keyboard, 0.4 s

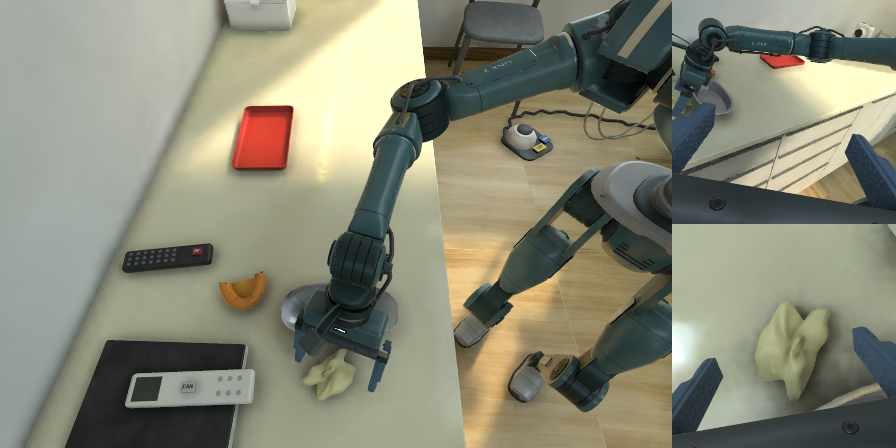R -17 581 123, -16 89 -42, -93 0 36, 110. L 397 329 96, -70 25 67, 69 0 72, 110. Camera 1478, -2 83 56, 100 3 0

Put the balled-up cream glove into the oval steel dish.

R> a3 f8 s1
